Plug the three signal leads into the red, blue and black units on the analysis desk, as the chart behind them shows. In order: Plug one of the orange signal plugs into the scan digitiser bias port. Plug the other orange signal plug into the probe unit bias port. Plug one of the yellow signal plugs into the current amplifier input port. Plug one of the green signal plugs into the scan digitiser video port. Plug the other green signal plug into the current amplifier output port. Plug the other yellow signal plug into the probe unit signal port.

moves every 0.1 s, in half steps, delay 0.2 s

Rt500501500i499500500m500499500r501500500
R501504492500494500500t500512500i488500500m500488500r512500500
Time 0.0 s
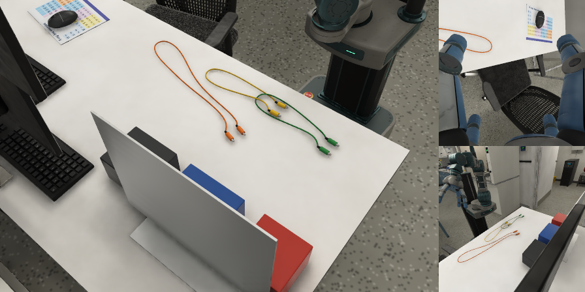C554 R476654538443579521506478597160t500407658i593500658m500593658r407500658e581620520

R502512482502482502500
R503518472504472502500t500511500i489500500m500489500r511500500
R504522464504466502500t500510499i490500499m500490499r510500499
R502524458502464502500t500511500i489500500m500489500r511500500
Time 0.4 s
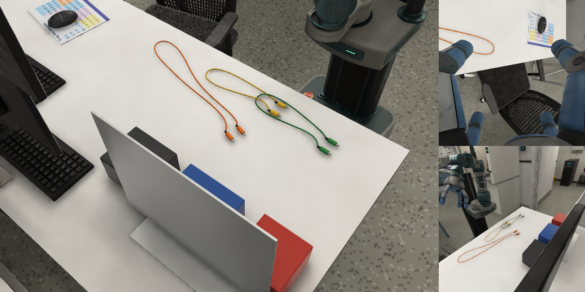C554 R476656534440578516496477597144t500419658i582500658m500582658r418500658e584622521

R502524458502462504500t500511500i489500500m500489500r511500500
R504524458502460504500t500512500i489500500m500489500r511500500
R504524458502460504500t500511500i489500500m500489500r511500500
R502524458502460502500t500511500i489500500m500489500r511500500
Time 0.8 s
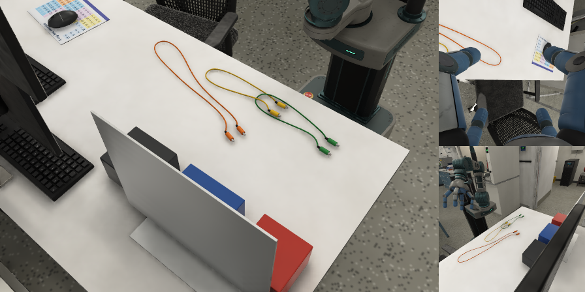C554 R476661526436577503474474593122t500430658i571500658m500571658r429500658e588624523

R500524460502462502500t500512500i489500500m500489500r511500500
R500526460504462502500t500512500i489500500m500489500r511500500
R502526458504460502500t500512500i489500500m500489500r511500500
R502524458502460504500t500512500i488500500m500488500r512500500
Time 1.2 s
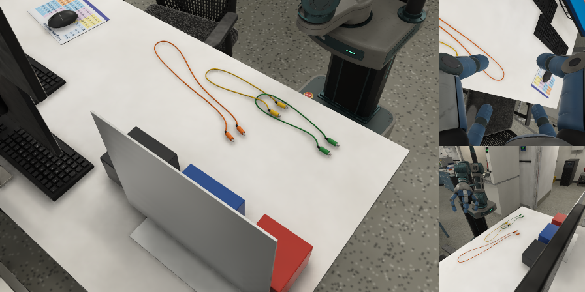C554 R477666517436575487449471581095t500445658i559500658m500559658r441500658e590626526

R502526460502462504500t500512500i488500500m500488500r512500500
R502528460502462502500t500513500i487500500m500487500r513500500
R500528458502460502500t500513500i487500500m500487500r513500500
R498528460502460502500t500513500i487500500m500487500r513500500
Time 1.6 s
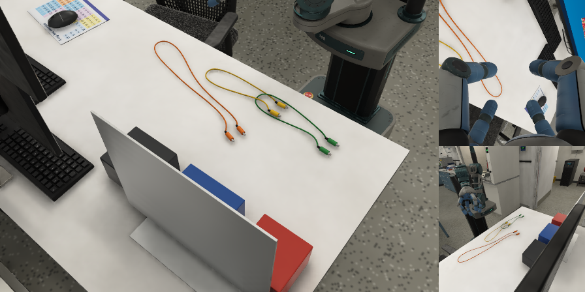C554 R478671508440574471430468563067t500459658i546500658m500546658r454500658e588627529

R500528460504462504500t500512500i487500500m500487500r513500500
R502530460504462504500t500506499i487500499m500487499r513500499
R502530458504462502500i497500499m500497499r503500499
R500532460502462502500t500509496i487500494m500487494r513500494
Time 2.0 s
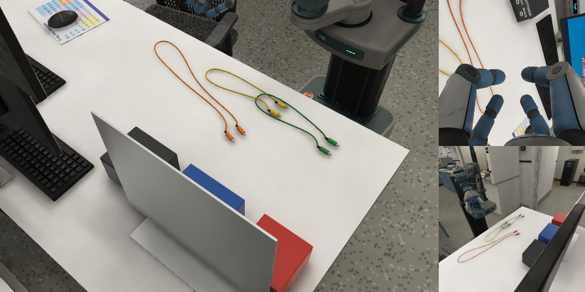C554 R479678497450574455414464537034t500476658i529500658m500529658r471500658e580624533

R500534458502462504500t500502500i496500500m500496500r504500500
R500534458502462504500t500507497i487500495m500487495r513500495
R500534458504462502500t500513493i478500488m500478488r522500488
R500534460504462502500t500497501i503500501m500503501r497500501
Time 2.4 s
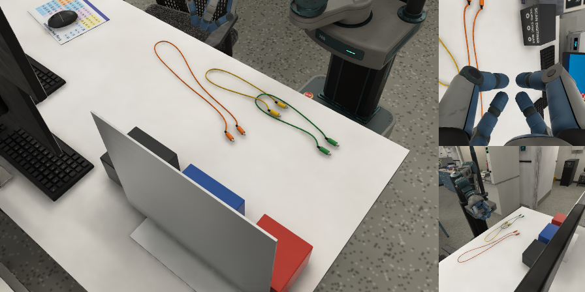C554 R479685489461574445409462514022t500480656i521500655m500521655r479500655e572622535

R500536460504462504500t500501500i498500499m500498499r502500499
R500536458502462504500t500490505i512500506m500511506r488500506
R500538458502462502500t500501500i499500500m500499500r501500500
R500538458504462504500t500506497i491500496m500491496r509500496
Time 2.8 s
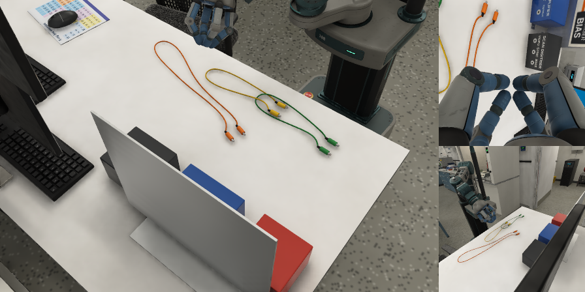C554 R480692480475575438410459487013t500483655i515500653m500515653r485500653e559620536

R500538458504462504500t500510495i486500493m500486493r514500493
R501538456504462504500t500506498i490500496m500490496r510500496
R498540458504462502500t500491505i511500506m500511506r489500506
R500542458502462502500
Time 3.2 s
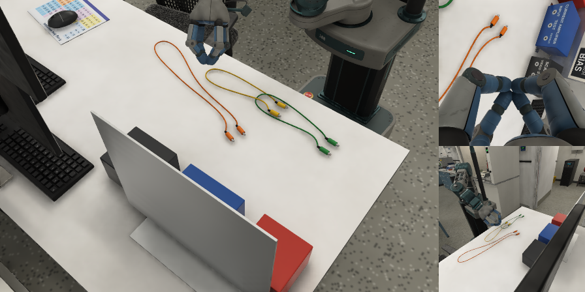C554 R480700471492576436418458461005t500487653i511500651m500511652r489500651e544621535

R500542458502464504500
R501540456504464504500t500497501
R501540456504462504500
R501540456504462504500
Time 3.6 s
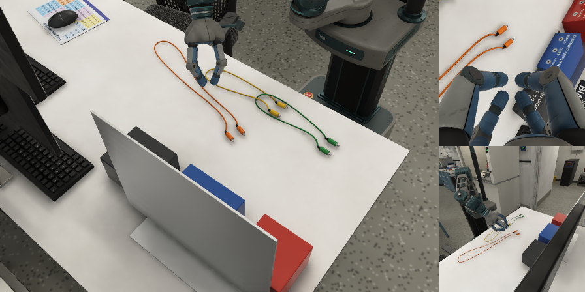C554 R481710460510578438436457436024t500478658i521500657m500521657r479500657e526627528

R501540456502462502500
R501538456502464502500
R500536460504468504500
R501530468502474504500
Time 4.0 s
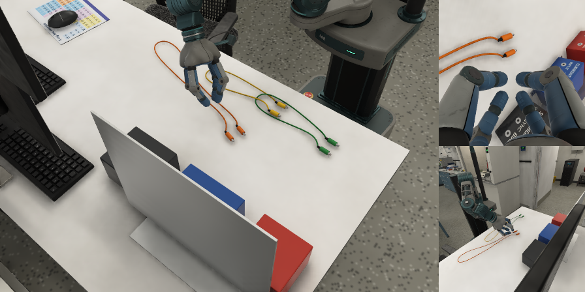C554 R482718452523579444454458422025t500478658i522500657m500522658r478500657e517634522

R501522476502480502500
R499514486500488500500
R501506494500494500500
R500500498
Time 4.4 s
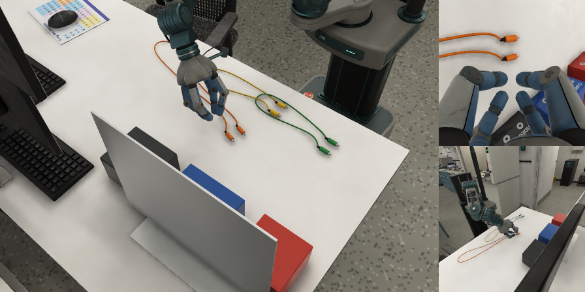C554 R482724446532581451471459414025t500478658i522500657m500522658r478500657e508645515

hold
hold
R513508493492502495500
R528518487483502490500
R538528484475500485500
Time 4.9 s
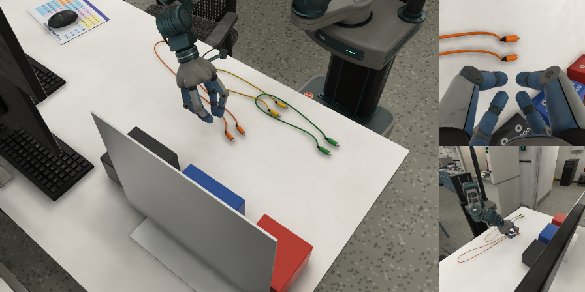C554 R482724445532580450471458414025t500478658i522500657m500522658r478500657e508646515

R540532482474500483500
R536540484477500486500
R528544487483500490500
R517540494488500495500
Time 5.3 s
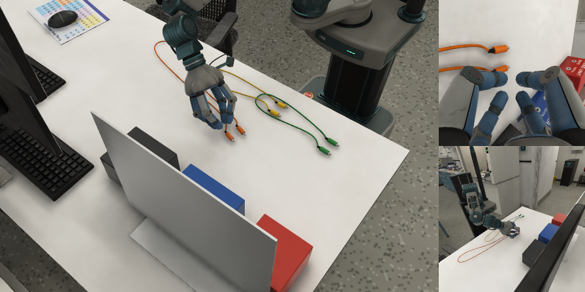C554 R490730441540567438466448422025t500478658i522500657m500522658r478500657e504650515

R506530499
R500516500
hold
hold
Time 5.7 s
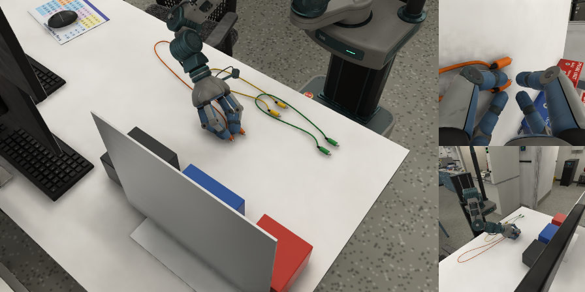C554 R493737440542561433464444426024t500479657i522500657m500522658r479500657e502655515

Ri498500500m500497500
R500502500i495500500m500494500
hold
R500504500t500499500i499500499m500499499r500500501
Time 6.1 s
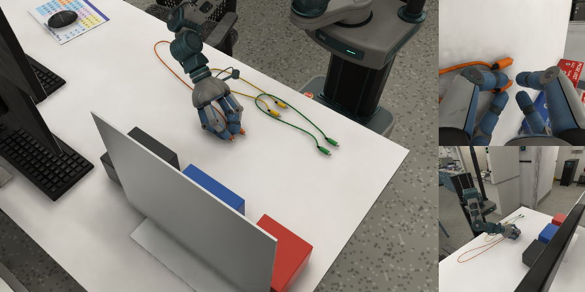C554 R493737440542561433464444426022t500480657i520500657m500520658r479500657e502654515

Rt500503499i496500497m500495497r506500498
Rt500507497i491500495m500490494r511500495
Rt500509496i487500493m500487493r514500493
Ri490500495
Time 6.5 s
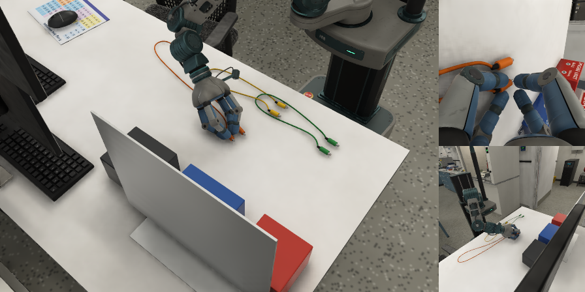C554 R493737440542561433464444425014t500481656i515500655m500514655r481500657e502654515

Rt500504498i497500499m500498499r508500496
Rt500501499i502500501m500502501r504500498
Rt500502500
Rt500502500
R500496500
R500494500t500503498i498500499m500499499r506500497
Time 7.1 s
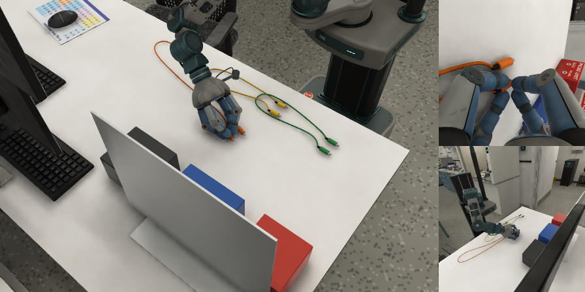C554 R493737440542562434464444425011t500482656i513500654m500512654r482500656e502654515

R500486500t500502499i499500500m500500501r505500498
R500480500
R500472500
R500470500t500503499
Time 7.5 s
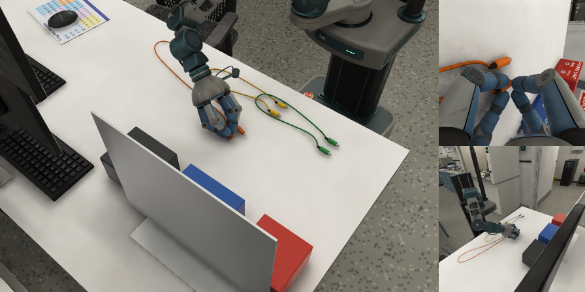C554 R493735440542562434464444425012t500481656i513500655m500512655r482500656e503653515

R500480500
hold
hold
R492490495500508504500
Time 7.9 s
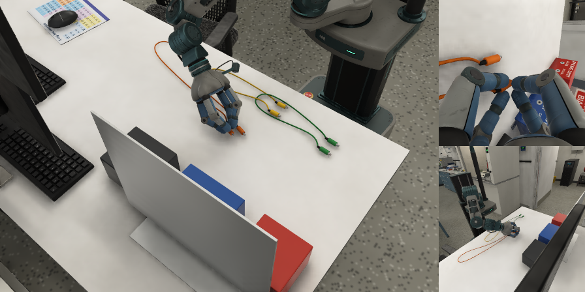C554 R493731440542562434464444425012t500481657i513500655m500512655r482500656e504651516

R485480490499518508500
R479474488499526512500
R475472485501532514500
R475468485500534516500
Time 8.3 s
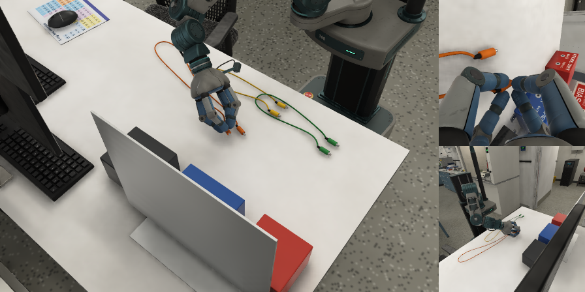C554 R490727438531563429459442430012t500481657i513500655m500512655r482500656e508645516

R475468485500532518500t500504498i498500499m500498498r506500497
R473468485498532518500t500505498i497500499m500496498r508500497
R474468483498534516500t500504498i498500499m500498498r506500497
R474470483500534516500t500504498i497500498m500497498r508500496
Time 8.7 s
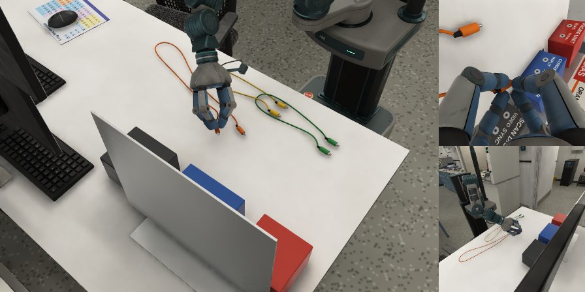C554 R484721435506565424451436442011t500481656i512500654m500511654r482500656e520634516

R474470481500534516500t500505498i496500498m500496498r509500496
R472470481498534516500t500506497i495500497m500495497r510500495
R470470481498532516500t500507497i494500497m500494497r512500495
R466472478500532516500i493500496m500493496r512500494
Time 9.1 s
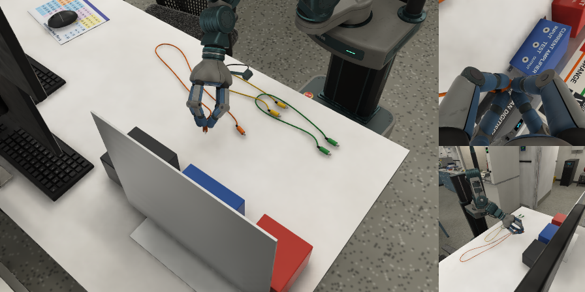C554 R478714431480563425446429455010t500482656i511500654m500511654r482500656e532628513

R465476474500534516500t500507497
R458476463500534518500
R451480451500532516500i494500497
R449488430499524512500
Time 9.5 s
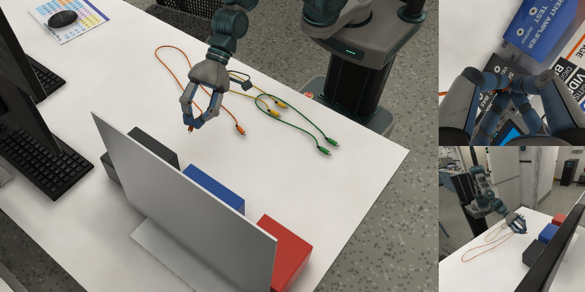C554 R470710427459560431445423467009t500482656i511500653m500510653r483500656e539627509

R451498412499516508500
R454506405
R460512407
R469518428
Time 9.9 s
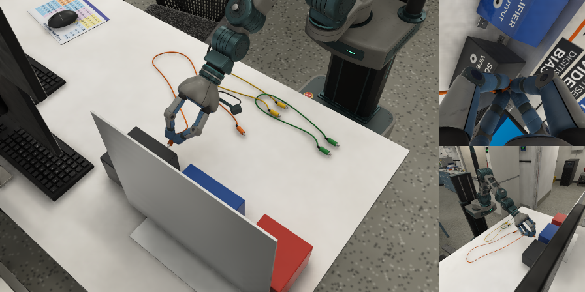C554 R458708409444556438447419475009t500482656i511500653m500510653r483500656e539634492

R481524454
R494526481
R504524502
R505514509t500506497i496500498m500496498r510500495
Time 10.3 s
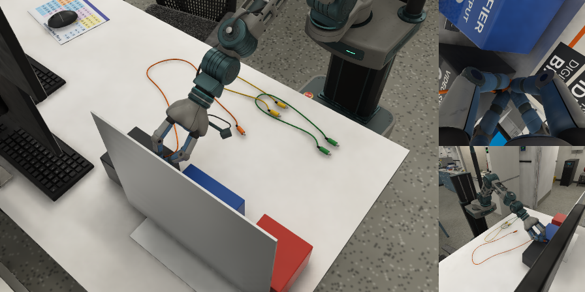C554 R454712398444556439447419475009t500482656i511500653m500510653r483500656e535642484

Rt500503499i501500500m500501500r505500498
Rt500502499i502500501m500502501r503500498
hold
Rt500502499
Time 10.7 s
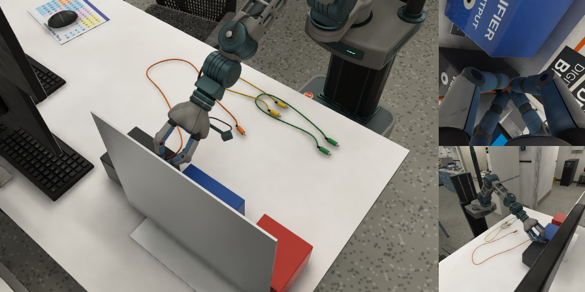C554 R454714400444555438447419475010t500482656i512500654m500511654r482500656e535642485

hold
Rt500501500i501500501m500501501r503500499
Rt500499500i505500502m500506502r499500500
Rt500497501i509500503m500509503r497500501
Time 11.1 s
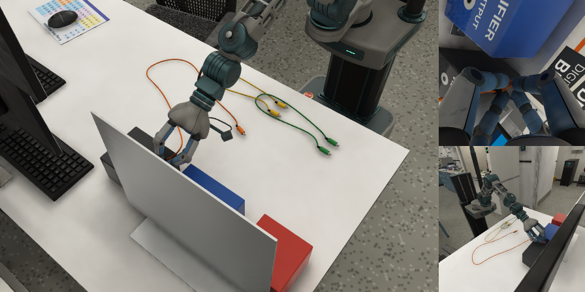C554 R454714400444556438447419475012t500481656i513500655m500512655r482500656e534642485

Rt500497501i509500502m500509502r496500501
Rt500497501
Rr497500501
R500502502r499500500
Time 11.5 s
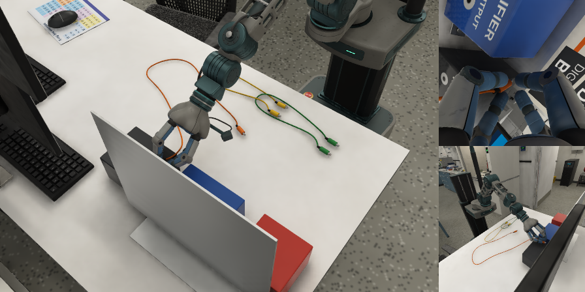C554 R454714400444556438447419475024t500478657i522500657m500521657r478500657e534642485

R500504504
R499506506
R501506508
hold
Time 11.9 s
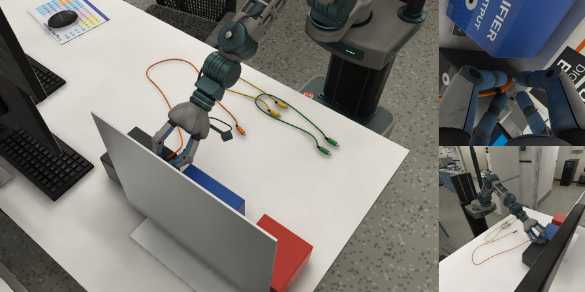C554 R454714400444555438447419475026t500477658i523500657m500522657r477500657e534642485

R500502504
hold
hold
Rt500506499i495500500m500496500r504500500
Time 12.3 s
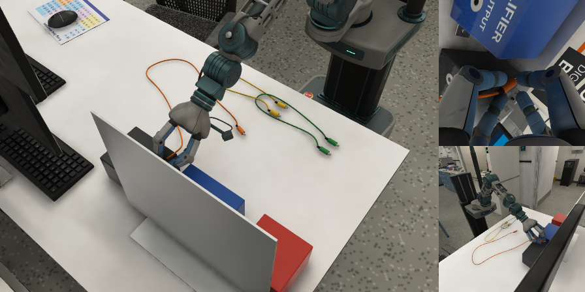C554 R455715401444555438447419475026t500477658i523500657m500522657r477500657e534642485

Rt500506500
Rm500496500r504500500
Rt500501499i495500500m500495500r499500500
Ri495500500r499500500
Ri495500500m500495500
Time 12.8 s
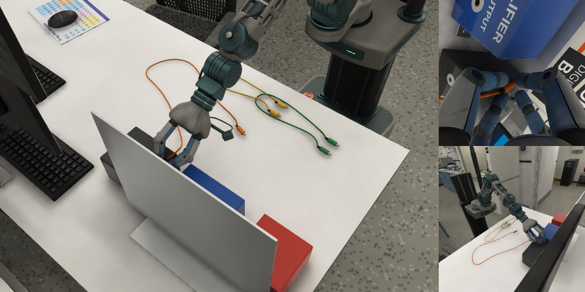C554 R455715401444556438447419475020t500480659i518500657m500519657r480500657e534642485

Ri495500500m500495500
Ri495500500m500495500
Ri495500500m500495500
Ri495500500m500495500
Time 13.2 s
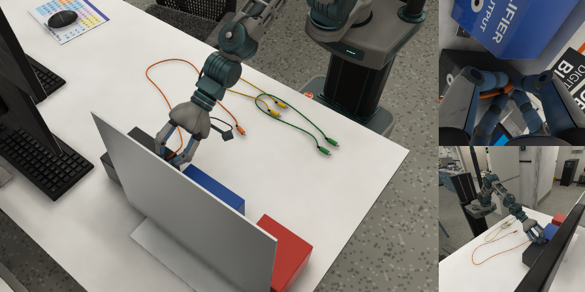C554 R455715401444556438447419475016t500479658i513500657m500514657r479500657e534642485

Ri499500500m500494500
Rt500502499i495500497m500496498r503500499
Rt500511495i483500490m500484490r515500493
Rt500518490i471500480m500473480r526500485
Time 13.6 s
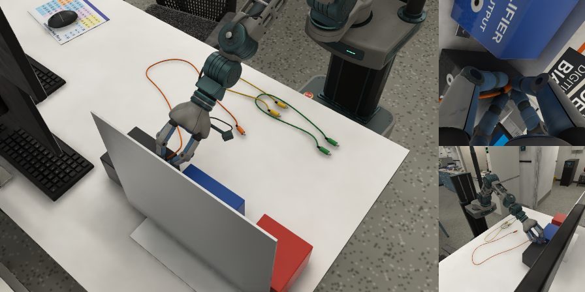C554 R455715401444555438447419475013t500479658i511500659m500511659r479500657e534642485

Rt500521488i467500476m500469476r530500481
Rr527500483
Rm500471478
hold
